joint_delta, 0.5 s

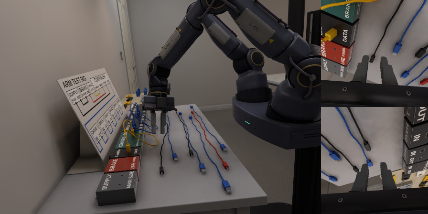R joints -19 47 -36 96 -42 43 -52, 501 -372 107, 2 -55 -84, 97 -18 14, 22. L joints -23 53 -2 87 -47 61 -23, 524 111 107, 11 37 -92, -95 -23 -21, 22. Torso joints 536. Base. Camera 505 812 371, 0 -97 -25, -99 2 -10

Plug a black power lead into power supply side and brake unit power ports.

R488578475508428496493500 L541541466503419546317500
